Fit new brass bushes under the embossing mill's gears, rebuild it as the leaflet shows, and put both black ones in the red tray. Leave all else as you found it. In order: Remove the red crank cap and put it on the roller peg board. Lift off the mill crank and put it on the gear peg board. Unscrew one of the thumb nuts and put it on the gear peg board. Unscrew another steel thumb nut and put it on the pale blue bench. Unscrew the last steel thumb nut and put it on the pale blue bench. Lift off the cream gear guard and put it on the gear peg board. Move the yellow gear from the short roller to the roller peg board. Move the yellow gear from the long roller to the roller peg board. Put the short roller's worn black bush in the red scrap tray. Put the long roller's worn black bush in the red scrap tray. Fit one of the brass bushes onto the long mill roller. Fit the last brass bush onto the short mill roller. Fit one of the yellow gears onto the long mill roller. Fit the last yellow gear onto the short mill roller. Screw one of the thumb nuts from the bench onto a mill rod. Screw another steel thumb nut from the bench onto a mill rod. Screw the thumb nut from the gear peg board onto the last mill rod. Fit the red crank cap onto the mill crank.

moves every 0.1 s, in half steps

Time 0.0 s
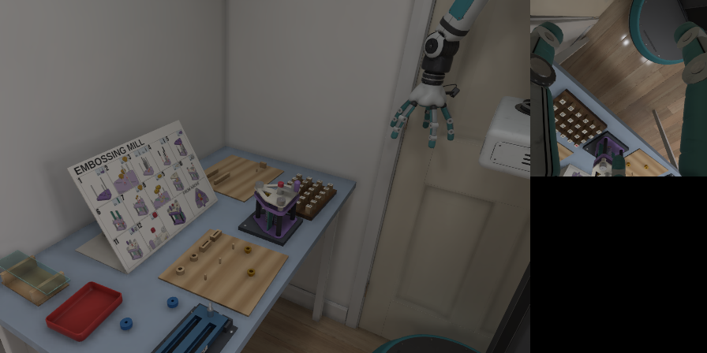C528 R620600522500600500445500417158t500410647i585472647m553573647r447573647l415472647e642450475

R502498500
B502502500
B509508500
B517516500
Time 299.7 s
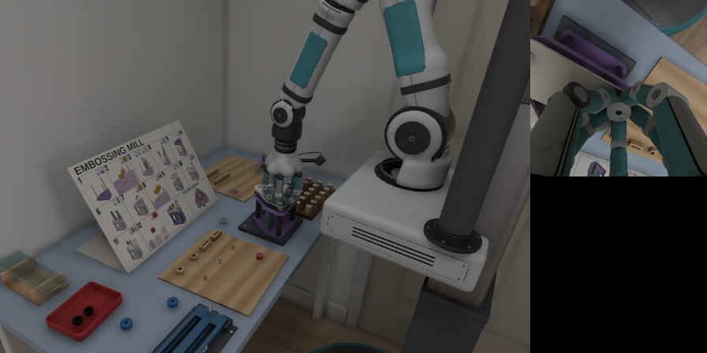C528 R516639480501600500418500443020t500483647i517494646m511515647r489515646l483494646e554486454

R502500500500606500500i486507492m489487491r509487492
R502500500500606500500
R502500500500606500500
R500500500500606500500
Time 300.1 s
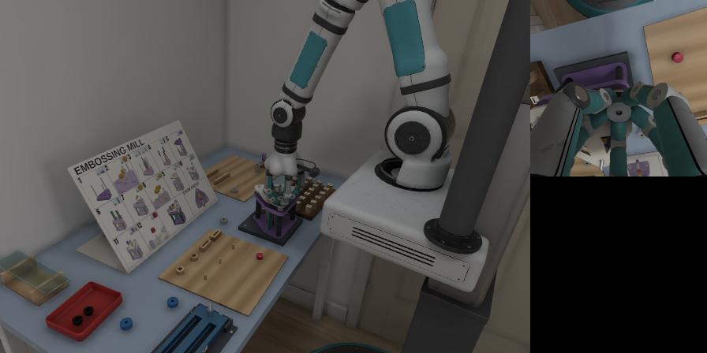C528 R516639480501600500402501520020t500483647i517495646m511515647r489515647l483494646e554486454

R500500500500604500500
R500500502500604502500
R500500502500606502500
R500500502500606500500
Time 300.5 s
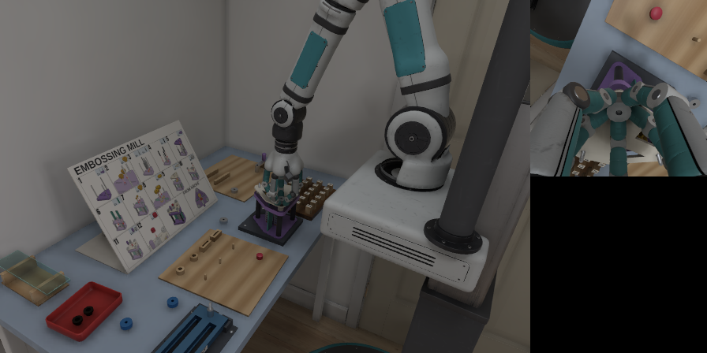C528 R516639479500600500446500584020t500483647i517495646m511515647r489515647l483494646e554486454

R500500502500604500500
R502500501500604500500
R502500501500606500500
R502500501500606500500
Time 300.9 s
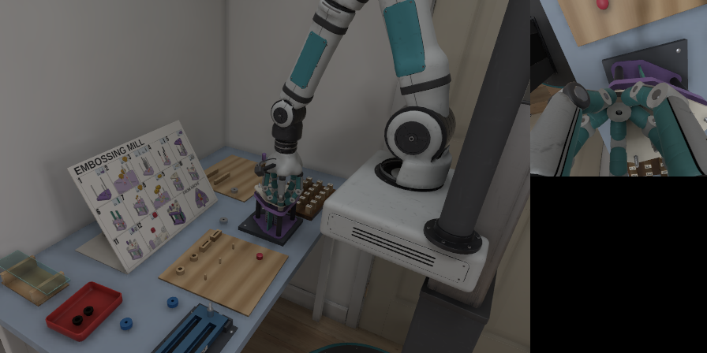C528 R516639479500600500512500599020t500483647i517495646m511515647r489515647l483494646e554486454

R502500501500604500500
R502500501500602500500
R502500501500600500500
R502500501500600500500
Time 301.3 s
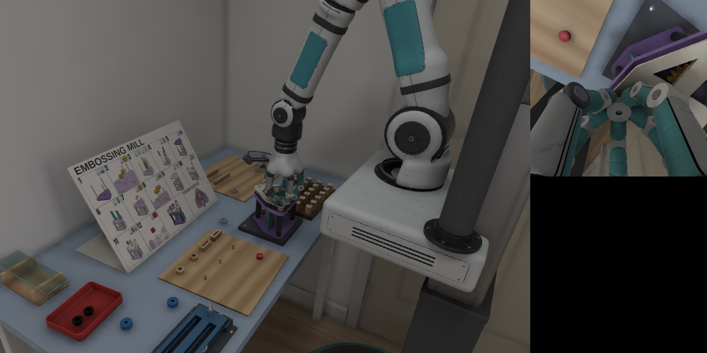C528 R516639480500600500584500555020t500483647i517495646m511515647r489515647l483494646e554486454

R502500501500600500500
R502500501500600500500
R504502501500598500500t500510495i489504494m491489493r508489494l512504494
R504502499502584500500t500504498i496502498m497496498r503496498l505502498
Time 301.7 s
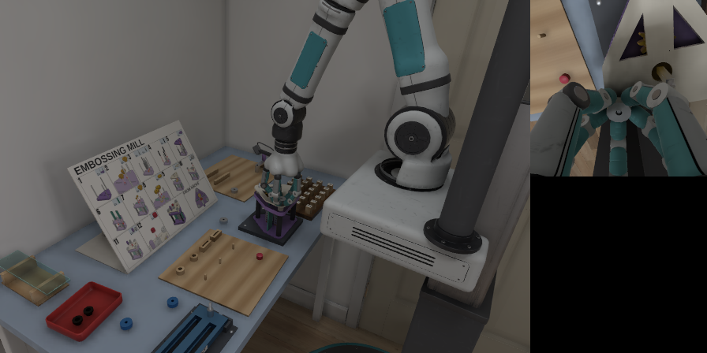C528 R516639480500600500599500484020t500483647i517495646m511515647r488515647l483494647e554486454

R504500499502562500500t500499500i501500500m501500500r500501500l499500500
R504500499500516500500
R502502501500468500500t500499500m500501500r499500500
R502502501500430500500i500500499r499501500l499500500
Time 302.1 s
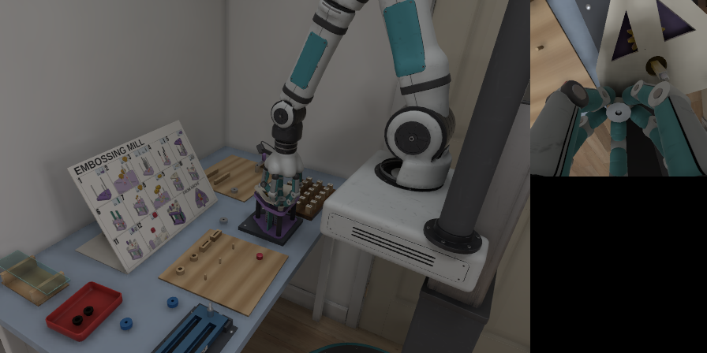C528 R516640480500600501599500484024t500480647i519495647m512516648r487516647l481493647e554486454

R502500500500408500500t500498499i502499499m501502499r498502499l498500499
R502498500500402500500t500494499i506498500m503505499r497505499l494498499
R502498500498400500500m503504500r498504500
R502498501498400500500i503499500r499502500l497499500
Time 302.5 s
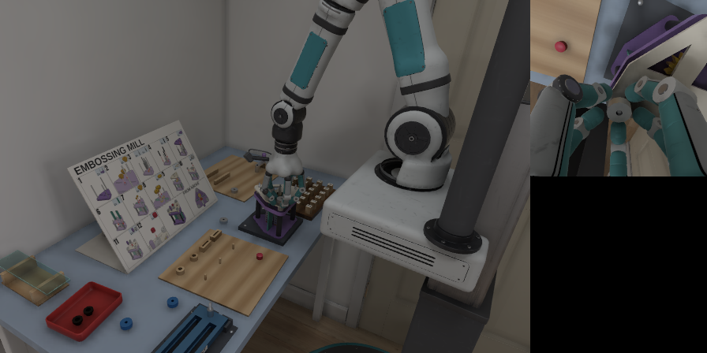C528 R516640479500600500583500556034t500475646i524493646m514520647r485520646l476492646e554486454

R502500501500400500500t500499500i501499500
R502500501500398500500
R502498500500396500500
R502498500500396500500
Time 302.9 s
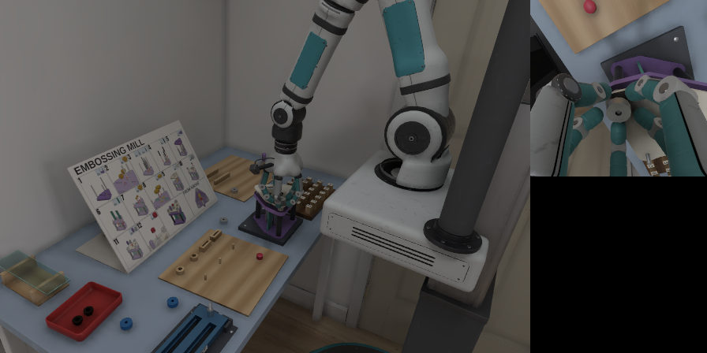C528 R516640480500600500520500598034t500474646i524492646m515521647r485520646l476492646e554486454

R502498501500396500500
R502498501498396500500
R502498500498396500500
R502500500500394500500m500500499
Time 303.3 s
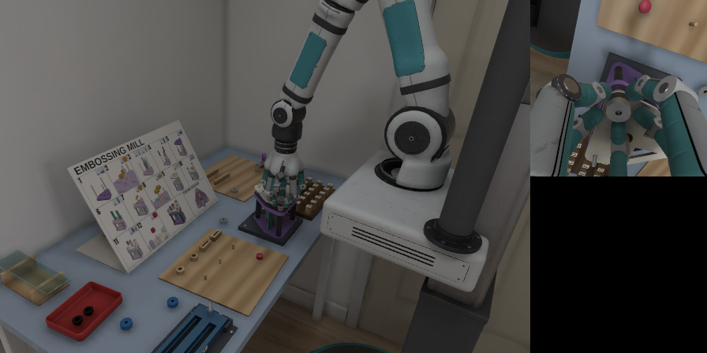C528 R516639480500600499445501583034t500474646i524492646m515521647r485520646l476492646e554486454

R502500501500394500500
R502498501500396500500
R502498500500396500500
R502500500500394500500
